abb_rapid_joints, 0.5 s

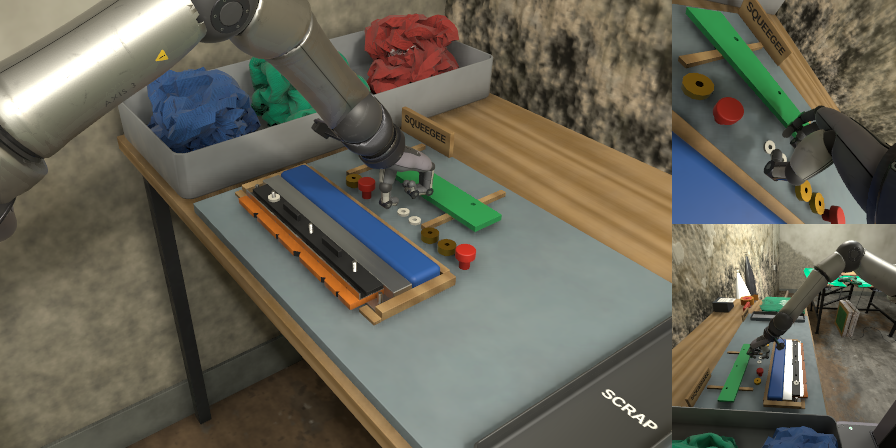R joints 120 6 15 83 -90 -14 83, 625 -102 37, 0 0 -100, 100 0 0, 13, tips 14 22 90, 14 57 92, 5 37 62, -8 34 55. Torso joints 747. Base. Camera 85 -756 582, 44 69 -57, 83 -55 -3
MoveAbsJ [120.5,5.8,14.7,83.1,-90.3,-13.9,82.9], vmax, fine, tool0;
g_MoveTo 12.6;
Set_thumb [14.3,21.6,90.3];
Set_index [14.2,56.9,91.7];
Set_middle [5.4,36.6,62.1];
Set_ring [-8.3,34.0,55.3];
Set_torso [746.6];
Set_base [0.0,0.0,0.0];

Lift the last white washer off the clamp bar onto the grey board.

MoveAbsJ [132.6,-10.8,18.8,97.9,-80.9,-33.4,117.9], vmax, fine, tool0;
g_MoveTo 13.1;
Set_thumb [14.4,21.3,90.3];
Set_index [14.0,56.9,91.6];
Set_middle [5.4,36.7,61.7];
Set_ring [-8.6,33.8,55.4];
Set_base [-0.1,0.1,0.0];
